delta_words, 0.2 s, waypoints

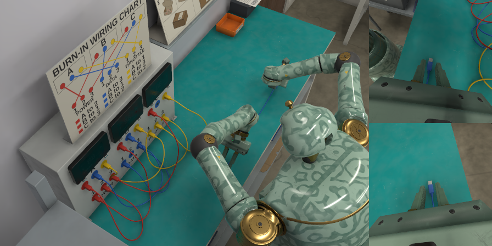R 431 1318 1289, 32 74 59, 88 0 -47, 25. L 162 1318 833, -36 74 -56, -84 0 54, 25. Base. Camera 1369, 0 78 62, 100 0 0

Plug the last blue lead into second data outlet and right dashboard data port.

R left 1 down 12 away 1 cw 2 L left 1 down 12 away 1 ccw 1 B500500500
